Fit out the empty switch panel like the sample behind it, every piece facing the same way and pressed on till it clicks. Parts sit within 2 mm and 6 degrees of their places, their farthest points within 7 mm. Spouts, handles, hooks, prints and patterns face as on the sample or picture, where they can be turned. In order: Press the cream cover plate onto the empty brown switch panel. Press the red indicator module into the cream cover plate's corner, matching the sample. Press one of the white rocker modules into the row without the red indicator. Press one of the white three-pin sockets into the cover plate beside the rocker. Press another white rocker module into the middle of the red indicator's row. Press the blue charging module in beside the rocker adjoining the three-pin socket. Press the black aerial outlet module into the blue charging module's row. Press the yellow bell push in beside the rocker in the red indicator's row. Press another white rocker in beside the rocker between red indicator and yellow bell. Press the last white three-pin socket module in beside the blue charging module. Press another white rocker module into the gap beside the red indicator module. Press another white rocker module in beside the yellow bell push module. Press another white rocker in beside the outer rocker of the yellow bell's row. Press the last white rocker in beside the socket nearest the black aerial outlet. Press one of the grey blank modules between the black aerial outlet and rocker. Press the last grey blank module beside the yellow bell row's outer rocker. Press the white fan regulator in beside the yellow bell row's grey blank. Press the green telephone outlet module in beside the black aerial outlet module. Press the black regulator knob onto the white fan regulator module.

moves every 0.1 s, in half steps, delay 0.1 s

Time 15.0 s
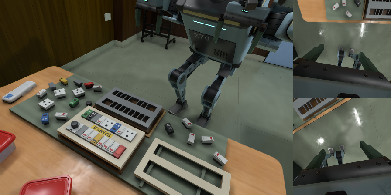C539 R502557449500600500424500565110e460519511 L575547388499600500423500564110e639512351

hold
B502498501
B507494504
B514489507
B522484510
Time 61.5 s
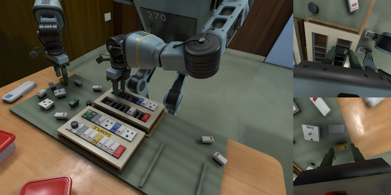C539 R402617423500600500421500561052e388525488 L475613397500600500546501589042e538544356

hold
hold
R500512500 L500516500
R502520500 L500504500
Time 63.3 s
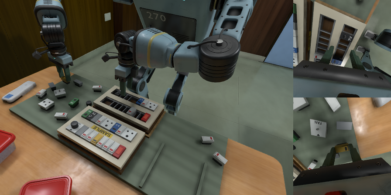C539 R408614419500600500416500555042e387526485 L486606390500600499532501595052e549542348

R604466439500444500500e506508407 L608500436500424500500e630500470
R610482436500432500500e513516392 L609502434502416498500e636502482
R613492434500422500500e525518383 L609502434500410498500e640498495
R610498436500416500500e536516381 L609500434500406500500e637492506
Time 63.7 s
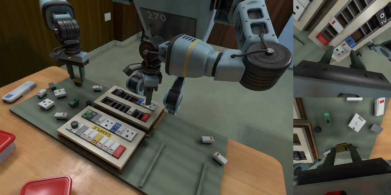C539 R430607406500600500401500517042e388528466 L509606376500600500478500597052e577542342

R610500436500412500500e546512381 L611500434500406500500e637486517
R610502436500412500500e556510382 L609504434500408498500e631480528
R611500434500418498500e567506389 L609510434500412498500e621474538
R608500436500428498500e576504395 L609516434498420500500e612472544
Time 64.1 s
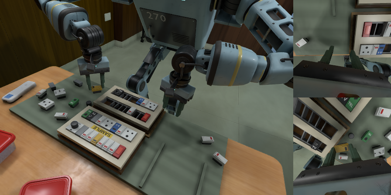C539 R454607392500600501412500453042e398531439 L532606362500600500420500560052e607539345

R606498437500440500500 L604526437498432500500e597472545
R601498442498450500500 L597536441500446500500
R581500453498464500500 L579534450500462500500
R559502467500478500500 L560530463500474500500
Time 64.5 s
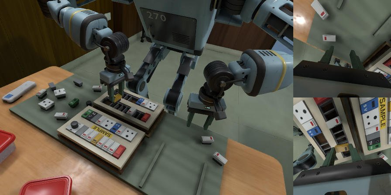C539 R477606378500600501443500418042e415531418 L555611348500600500401500512052e628533355

R534500480500488500500 L535520478500486500500
R516500489 L516510491500494498500
R505500495498498498500 L505504497
hold
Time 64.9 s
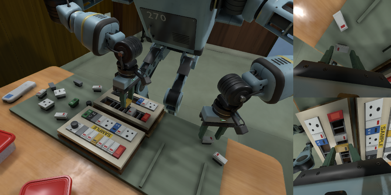C539 R486607373499600501453500412042e423532412 L564616342500600500400500498052e634532358

R500498500500500500500
hold
R500500500
hold
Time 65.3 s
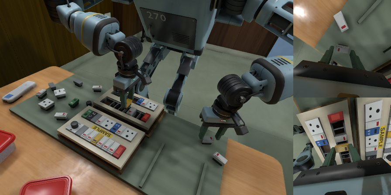C539 R486607372500600500453500412042e423533412 L564616342500600500400500498052e633532358

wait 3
R500512500
R500524500
R500524500
R500518500
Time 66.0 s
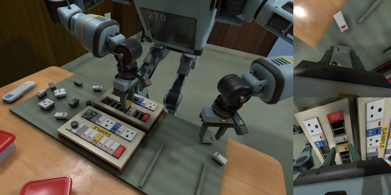C539 R486609373500600501453500412042e424534412 L564616342500600500400500498052e633532358

R500516500
R500516500
R500518500
R500526500 L500500500
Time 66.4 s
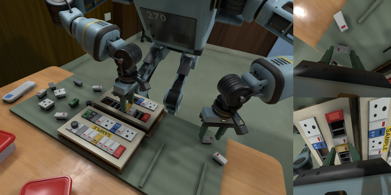C539 R486612372500600500453500412042e424536413 L564616342500600500400500498052e633532358

R500534500
R500538500e506514499
R500538502
R500536502
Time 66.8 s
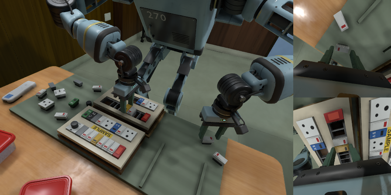C539 R486614372499600501453500412042e425537412 L564616343500600500400500499052e633532358

hold
hold
R500516502 L500512500
R500504502 L498522500
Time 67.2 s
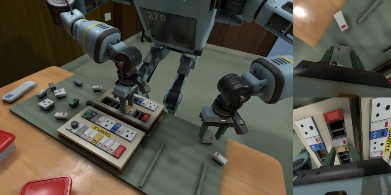C539 R486615372499600500453500412042e425537412 L564616342500600500400500498052e633532358

R502500502 L498516500
R502500500500500498510 L500504500500500502479
hold
R500500500
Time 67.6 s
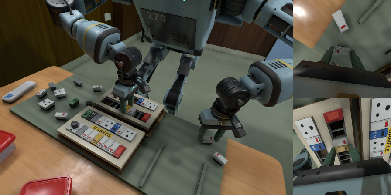C539 R486615372500600501453500412048e425537412 L564619342500600500400500498046e633533358

hold
hold
R500494500
R498488502500502500500
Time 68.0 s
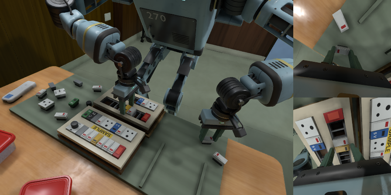C539 R486615372500600501453501412052e425537413 L564619342499600500400499498042e633533358

R487476502500504500500 L498496502500502500500
R475466501500510500500 L491488502500508500500
R453468501500520500500 L478472506500522500500
R430478505500530500500 L463458511500538498500e480490480
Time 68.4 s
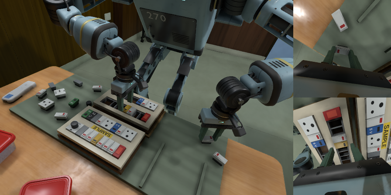C539 R483610373500600500450501414052e422534414 L563617343499600500400499501042e633533358

R405488506500542500500 L439448519500558500500
R387496506500556500500e436486559 L419446527500574500500
R376502508500568500500e436488565 L399460535500586500500
R372500508500576500500e442492568 L389474537500592500500
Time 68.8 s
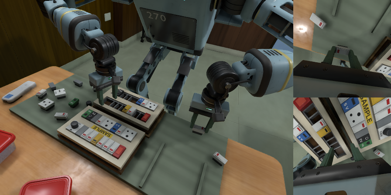C539 R464607374500600500425500434052e409531424 L551607347499600500409500541042e625532352

R372502508500582500500e450496568 L382488540500594500500
R372502508500584500500e459496565 L380496542500594500500
R372510510502578500500e468498559 L380502540500594500500
R374518508502572500500e476502550 L384502539500594500500
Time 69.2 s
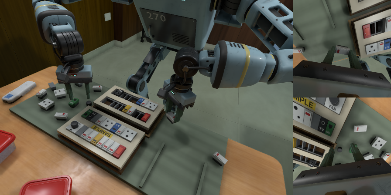C539 R436607376500600500401500488052e398530439 L526603356500600500457500590042e600537342

R384528508500560500500e482508539 L395502535500590502500
R397536506500548500500e490512529 L410502531500582502500
R418534504500536502500e497512516 L432502523500566502500
R442530503500524502500 L452504515500548500500
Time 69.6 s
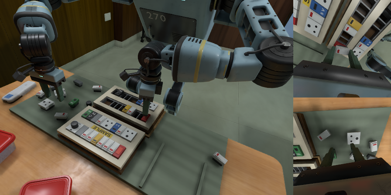C539 R411613378501600501406500534052e394531448 L503604364500600500523500597042e575537340

R469520502500512502500 L474506509500528500500
R486510499500504500500 L489504504500514500500
R494504499500502500500
L500500500
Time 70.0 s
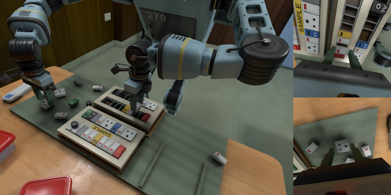C539 R402617379500600501411500545052e394533449 L496605366500600499546501589042e567537341

R502500500 L500500500
hold
hold
hold
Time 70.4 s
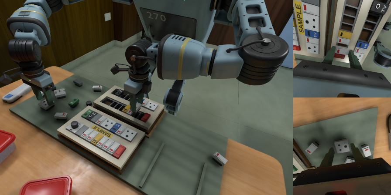C539 R402617379500600501411500545052e394533449 L496605366500600499546500589042e567537341

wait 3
L500512500
L500524500
L500526500
L498518500
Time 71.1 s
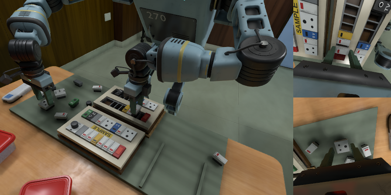C539 R402617379500600501411500545052e394533449 L496608366500600499546500589042e567539342

L498514500
L500516500
L500520502
L500526502
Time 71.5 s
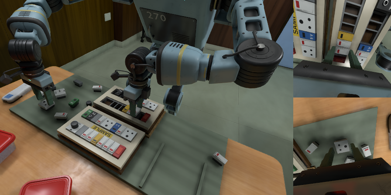C539 R402617379500600501411500545052e394533449 L496611366500600499546501589042e567540342

L500534502
L500538500502500502500
L500538500
hold
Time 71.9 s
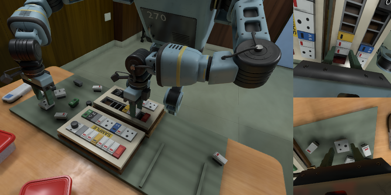C539 R402617379500600501411500545052e395533449 L496613366500600499546501589042e567542343

hold
hold
R498512500 L500516502
R498522500 L500502502
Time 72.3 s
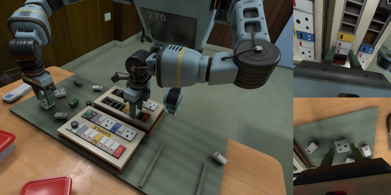C539 R402617379500600501411500545052e394533449 L496613366500600499546501589042e567542343

R500516500 L500500502
R500502500500500500479 L500500502500500500510
R500500500
hold
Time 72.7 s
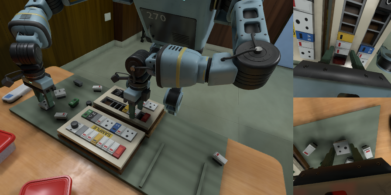C539 R402620379500600501411500545043e395535449 L496613366500600499546501589052e567542343

hold
L500498498
L500494500
L500490498e501488496
R504496501498498500500 L507486493500504500500e510484492
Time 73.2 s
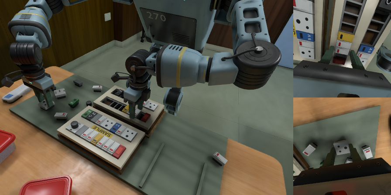C539 R402620379500600501411500545042e395535448 L496613366500600499546501589052e567542343

R510490502498496500500 L523482486502512500500e525482489
R524472503500492500500 L552486472502530500500e556476484
R544456504500484500500 L580492455500550500500
R568446509500474500500 L599498444500568500500
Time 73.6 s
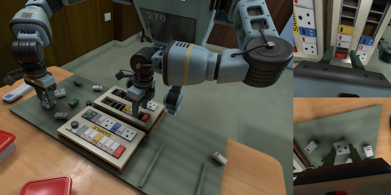C539 R405617379500600500409500542042e394534449 L501609362500600500556500583052e573538340

R587448513502464500500e497474493 L605500441500580500500
R601460514502454500500e504480480 L605500441500586500500e600452501
R611476514500446500500e510492471 L603500441500588500500e592452508
R611490516500440500500 L599502444500586498500e587462515
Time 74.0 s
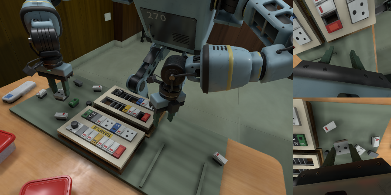C539 R419607381500600500403500522042e394529448 L521609352500600500588501547052e596529339

R609496515500436500500 L594502447500582500500
R608500513500436500500 L592506447500580500500
R605500514502436498500 L592514447500580500500
R605500514502434498500 L592520447500578500500
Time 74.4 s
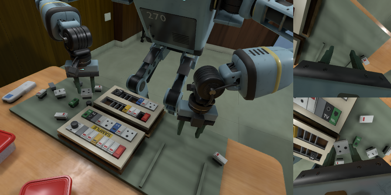C539 R447605384500600500404500471042e398530440 L544610338499600500598500479052e614522344

R613500514500434500500e547504436 L594522447500570500500e553488529
R621500515500436500500e559504428 L592524449500560500500e544490527
R615500514500446500500e562508431 L566518462500542500500
R603504514500456498500e562512441 L536512481498522500500
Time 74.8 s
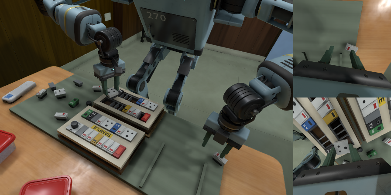C539 R468605387500600500426500433042e408531426 L562614328499600500577500437052e626520350

R581504512500468498500 L514504491498508500500
R560504508500480500500
R534506505500488500500
R516504501
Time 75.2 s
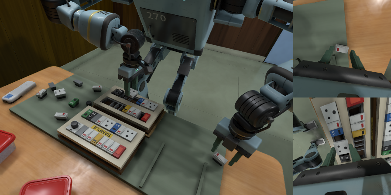C539 R489606389500600501450500413042e420534415 L569616323499600499567500426052e629520352

hold
hold
R500500500500500500500
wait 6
R498512500
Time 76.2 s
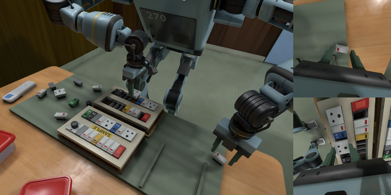C539 R492606390500600501453501412042e421534414 L569616323499600499567500426052e629520352

R498524500
R498524500
R500518500
R500514500
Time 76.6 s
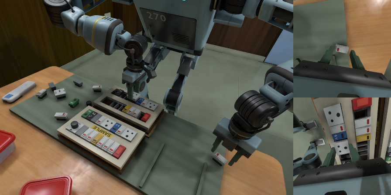C539 R491611390500600501453501412042e422537415 L569616323499600499567500426052e629520352

R500516500
R500520500
R502522500
R500524500
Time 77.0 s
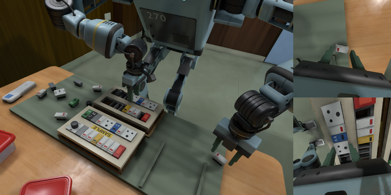C539 R491614390500600501453501412042e422539415 L569616323499600499567500426052e629520352

R500532500
R500534500
hold
hold
R500516500 L498512500
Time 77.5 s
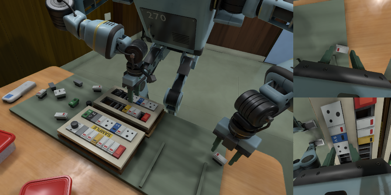C539 R491615390499600501453500412042e423539415 L569616324499600499567500426052e629520352

R500504500 L498522500
R500502500 L498516500
R500502500498500498510 L500504500500502500479
L500500500
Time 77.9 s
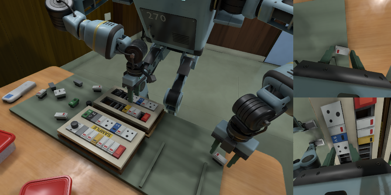C539 R491615390500600501453500412043e422539415 L569619323500600499567500426052e628522351

R500500500500500500500
hold
hold
R500494500500498500500
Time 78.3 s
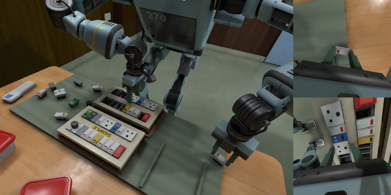C539 R491615390500600500453500412052e422540416 L569619323500600499567500425042e628521351

R498488498500496500500e497484495
R487476495500486500500 L498496502500496500500
R473466491500474500500 L491488506500492500500
R451468480500452500500 L475472513500482500500
